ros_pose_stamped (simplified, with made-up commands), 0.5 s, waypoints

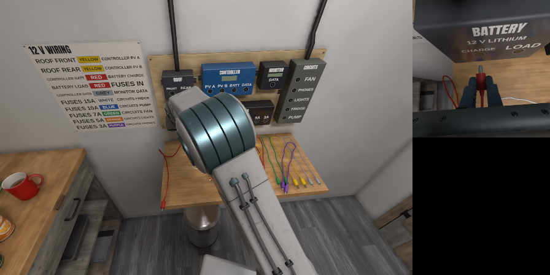R 578 427 1043, 50 19 -85, 35 -93 0, 15. Base. Head 15 43. Camera 4 171 1577, 71 18 -68, 25 -97 0
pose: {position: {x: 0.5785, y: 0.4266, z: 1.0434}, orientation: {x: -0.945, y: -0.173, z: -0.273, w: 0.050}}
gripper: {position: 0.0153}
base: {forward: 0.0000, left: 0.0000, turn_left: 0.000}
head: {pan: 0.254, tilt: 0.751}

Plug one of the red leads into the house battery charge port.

pose: {position: {x: 0.5810, y: 0.4267, z: 1.0436}, orientation: {x: -0.945, y: -0.172, z: -0.274, w: 0.050}}
gripper: {position: 0.0000}
